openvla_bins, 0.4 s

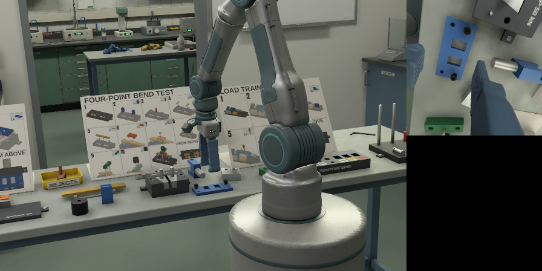R 10 83 1709, 1 93 35, -33 -33 88, 66. Base. Camera 637, -4 -96 -28

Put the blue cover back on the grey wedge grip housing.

132 147 134 129 134 131 186 128 128 128
